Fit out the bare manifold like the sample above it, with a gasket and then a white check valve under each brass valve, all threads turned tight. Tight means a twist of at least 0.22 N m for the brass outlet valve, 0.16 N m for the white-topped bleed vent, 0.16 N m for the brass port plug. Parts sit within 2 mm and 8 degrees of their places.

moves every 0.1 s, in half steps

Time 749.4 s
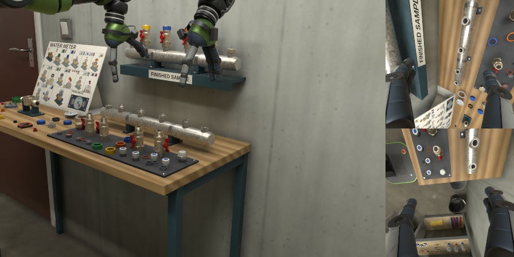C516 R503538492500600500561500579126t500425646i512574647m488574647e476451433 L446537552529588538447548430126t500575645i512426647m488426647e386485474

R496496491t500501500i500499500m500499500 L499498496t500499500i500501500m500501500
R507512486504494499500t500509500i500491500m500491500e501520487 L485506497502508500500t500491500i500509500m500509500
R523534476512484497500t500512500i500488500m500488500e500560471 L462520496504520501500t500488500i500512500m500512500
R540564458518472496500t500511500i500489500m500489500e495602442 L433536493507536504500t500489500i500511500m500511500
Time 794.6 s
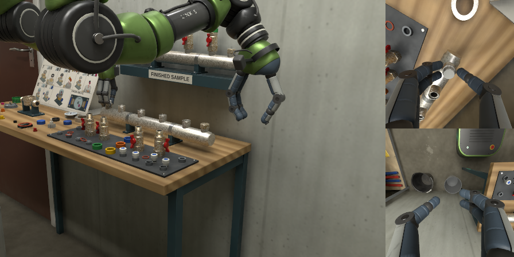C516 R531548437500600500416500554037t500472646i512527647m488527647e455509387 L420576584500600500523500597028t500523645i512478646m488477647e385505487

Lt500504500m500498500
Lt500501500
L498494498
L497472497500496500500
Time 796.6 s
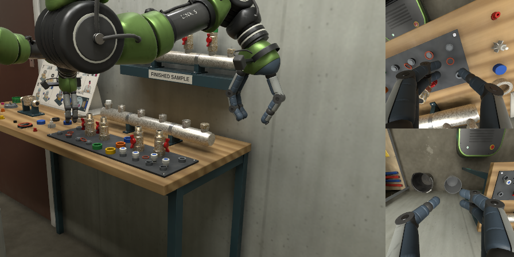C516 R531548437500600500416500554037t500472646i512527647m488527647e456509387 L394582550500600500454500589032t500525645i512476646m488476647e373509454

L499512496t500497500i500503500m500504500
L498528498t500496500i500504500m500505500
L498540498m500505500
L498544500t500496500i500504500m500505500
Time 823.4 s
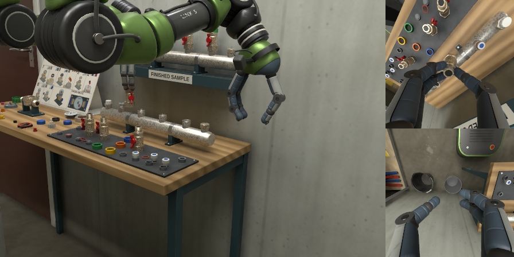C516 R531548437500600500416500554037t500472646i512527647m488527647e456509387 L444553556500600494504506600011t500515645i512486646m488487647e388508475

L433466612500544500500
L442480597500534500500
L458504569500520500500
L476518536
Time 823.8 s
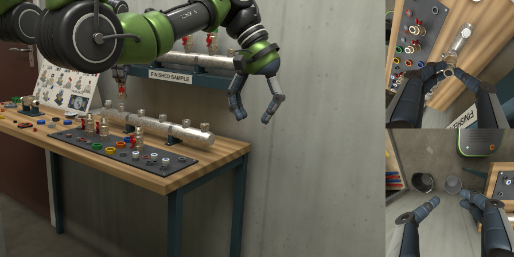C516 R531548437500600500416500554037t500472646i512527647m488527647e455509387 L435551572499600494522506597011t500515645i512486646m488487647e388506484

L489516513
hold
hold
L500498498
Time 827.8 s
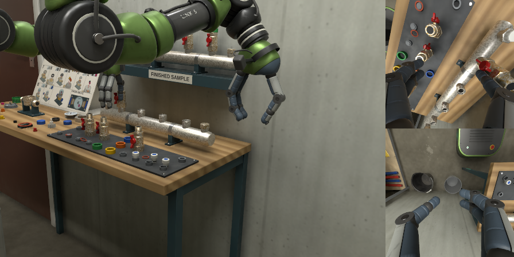C516 R531548436500600500416500554037t500472646i512527647m488527647e456509387 L432567552500600500521500598100t500560645i512443647m488443646e377509464

L443502536t500498501
L465500555
L490498566
L520498561
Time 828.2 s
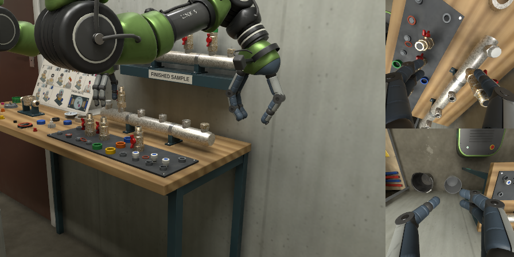C516 R531548436500600500416500554037t500472646i512527647m488527647e456509387 L425567561500600500521500598096t500556646i512443647m488443646e379509467

L546498547
L560498521t500503499
L566498491
L555498463t500503499
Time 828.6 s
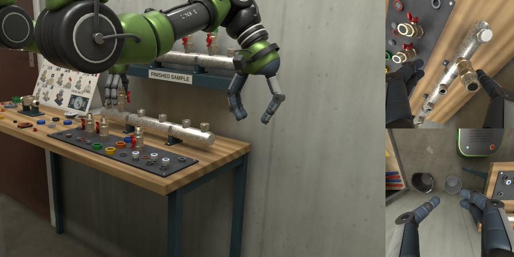C516 R531548437500600500416500554037t500472646i512527647m488527647e456509387 L435568564500600500520500598099t500559645i512443647m488443646e384508475

L538498442t500502500
L509500432
L481500435
L455500449t500497500
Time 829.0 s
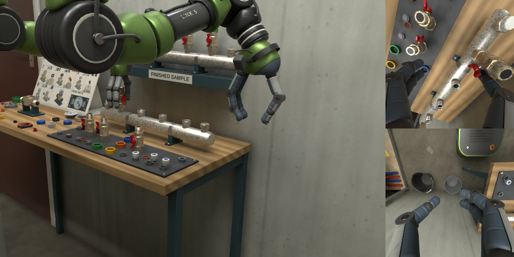C516 R531548436500600500416500554037t500472646i512527647m488527647e455509387 L436568554500600500521500598102t500562645i512443647m488443646e381509469

L438500471
L434500499t500496501
L439500528t500496501
L458500551
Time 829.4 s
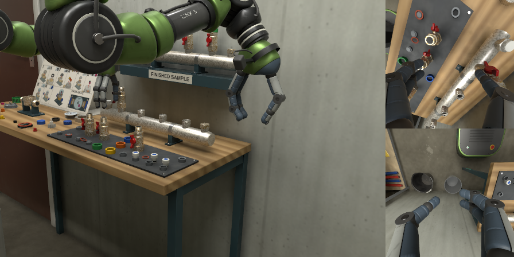C516 R531548436500600500416500554037t500472646i512527647m488527647e456509387 L426568554500600500521500598097t500557646i512443647m488443646e377509463

L482498566
L512498563
L539498553t500502500
L556498530t500503499
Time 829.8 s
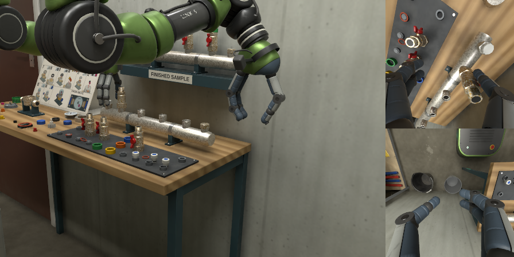C516 R531548437500600500416500554037t500472646i512527647m488527647e456509387 L428568565500600500521500598095t500555646i512443647m488443646e381509471

L564498502t500504499
L559498472t500504499
L546498449
L520500434t500501500
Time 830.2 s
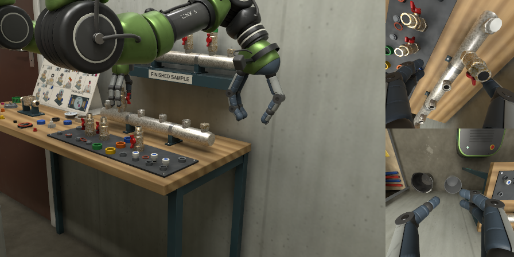C516 R531548437500600500416500554037t500472646i512527647m488527647e455509387 L438568560500600500520500598100t500561645i512443647m488443646e384508474

L491500432
L462500443
L442500462t500498501
L434500490t500497501
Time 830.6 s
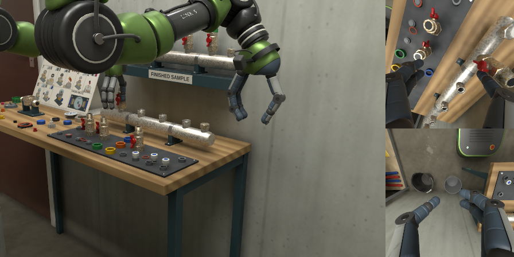C516 R531548436500600500416500554037t500472646i512527647m488527647e455509387 L432568552500600500521500598101t500561645i512443647m488443646e378509465

L435500519t500496501
L451500544
L473500562t500497500
L503498565
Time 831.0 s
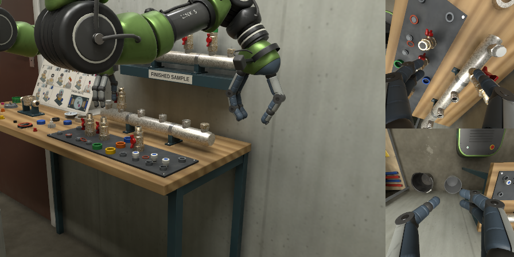C516 R531548436500600500416500554037t500472646i512527647m488527647e456509387 L425568559500600500521500598095t500555646i512443647m488443646e378509466

L530500559t500502499
L550498540t500504499
L565498514t500506499
L564498483t500507499
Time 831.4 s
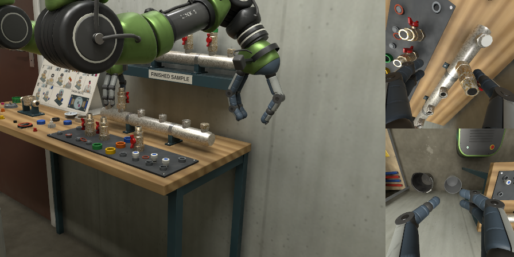C516 R531548437500600500416500554037t500472646i512527647m488527647e456509387 L432568565500600500520500598095t500556646i512443647m488443646e383508474

L554498457t500507499
L529498438
L500498430
L476498440t500498501
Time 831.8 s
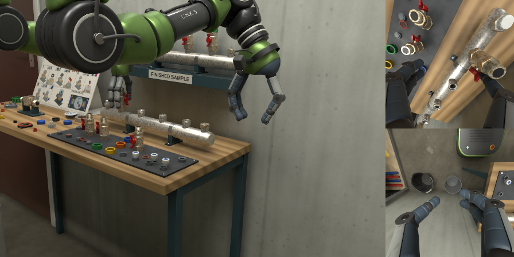C516 R531548437500600500416500554037t500472646i512527647m488527647e455509387 L437568556500600500520500598105t500566644i512443647m488443646e382509470

L461500456t500495502
L457500473t500493502
L458500487t500491502
L462502496t500491502
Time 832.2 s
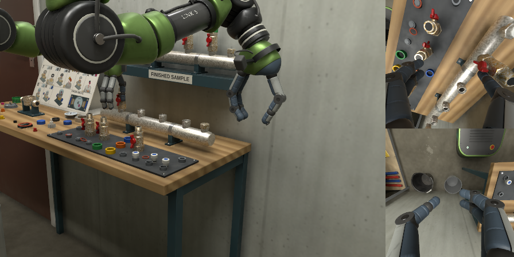C516 R532548436499600500416499554037t500472646i512527647m488527647e455509387 L432568552501600500523499597103t500563645i512443647m488443646e378509464

L467502501t500491501
L472504502t500491501
Lt500491501
hold
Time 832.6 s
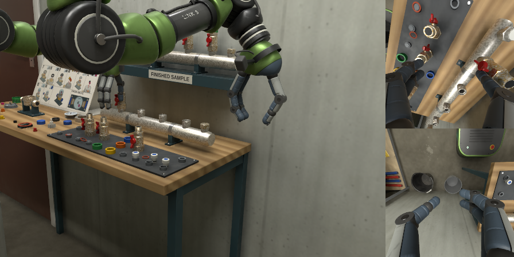C516 R532548436499600500416499554037t500472646i512527647m488527647e455509387 L431568552501600501524499597100t500560645i512443647m488443646e377509463

Lt500492501
hold
Lt500492501
Lt500492501
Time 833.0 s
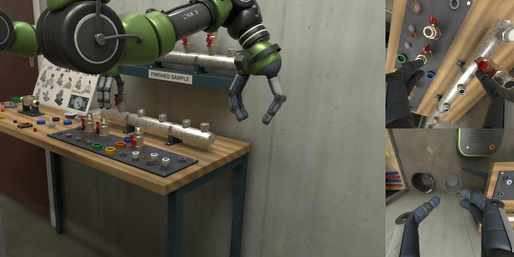C516 R532548436499600500416499554037t500472646i512527647m488527647e455509387 L431568552501600501524499597099t500559645i512443647m488443646e377509463

L483504498t500491501i500504500m500505500
L495504497t500486500i500512500m500512500
L511504493i500512500m500512500
L519502496t500488500i500512500m500512500
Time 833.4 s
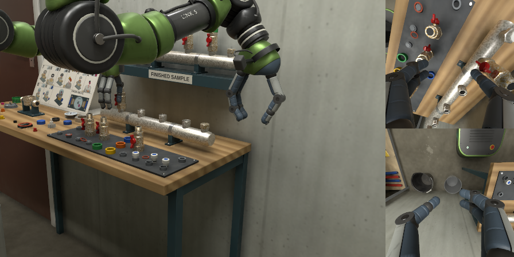C516 R531548437500600500416500554037t500472646i512527647m488527647e455509387 L431568551500600500522500598077t500548645i512453647m488453646e377509463

L522492497t500488500i500512500m500512500
L509478494500492500500t500488500i500512500m500512500
L490466482500486500500t500488500i500512500m500512500
L465470465500470500500t500488500i500512500m500512500
